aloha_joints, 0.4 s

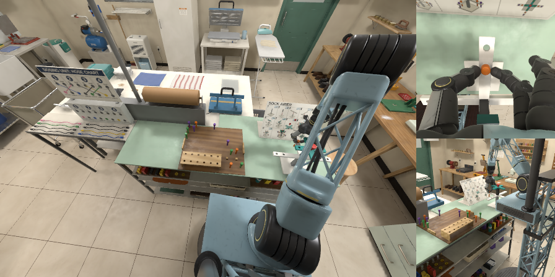R joints 15 44 -16 102 17 35 48, 664 -311 1057, 1 -4 -100, 3 -100 4, 19, tips 0 -22 175, 30 94 176, 0 20 178, -30 94 176. Torso joints 705. Base. Camera 12 215 1847, 58 10 -81, 16 -99 0
[0.259, 0.761, -0.277, 1.781, 0.289, 0.611, 0.843, 0.12, 0.000, -0.022, 0.175, 0.030, 0.094, 0.176, 0.000, 0.020, 0.178, -0.030, 0.094, 0.176, 0.705, 0.000, 0.000, 0.000]

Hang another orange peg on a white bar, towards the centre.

[0.217, 0.676, -0.266, 1.822, 0.230, 0.648, 0.779, 0.33, 0.000, -0.039, 0.175, 0.030, 0.116, 0.164, 0.000, 0.037, 0.178, -0.030, 0.115, 0.165, 0.705, 0.000, 0.000, 0.000]
